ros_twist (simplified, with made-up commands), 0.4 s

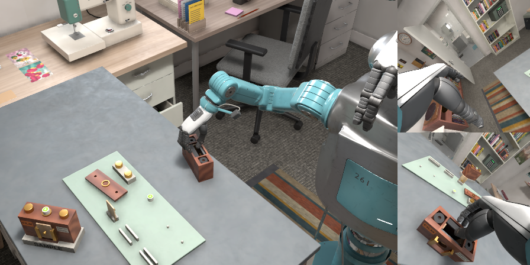R 300 -528 93, 2 -1 -100, 92 -39 2, 15, tips 15 32 125, 24 62 126, 7 61 126. L 437 7 614, 11 0 -99, -99 0 -11, 96, tips 15 12 123, 21 -106 124, 4 -106 125. Base. Camera 1042 165 1048, -56 -50 -66, -67 75 -1

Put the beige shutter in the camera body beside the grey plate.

right_twist: {linear: {x: 0.000, y: 0.000, z: 0.000}, angular: {x: 0.00, y: 0.00, z: 0.00}}
right_gripper: {position: 0.023}
right_thumb: {thumb_x: -0.001, thumb_y: -0.003, thumb_z: 0.000}
right_index: {index_x: 0.000, index_y: 0.004, index_z: -0.001}
right_middle: {middle_x: 0.000, middle_y: 0.004, middle_z: -0.001}
left_twist: {linear: {x: 0.000, y: 0.000, z: 0.000}, angular: {x: 0.00, y: 0.00, z: 0.00}}
left_gripper: {position: 0.096}
left_thumb: {thumb_x: 0.000, thumb_y: 0.000, thumb_z: 0.000}
left_index: {index_x: 0.000, index_y: 0.000, index_z: 0.000}
left_middle: {middle_x: 0.000, middle_y: 0.000, middle_z: 0.000}
cmd_vel: {linear: {x: 0.000, y: 0.000}, angular: {z: 0.000}}
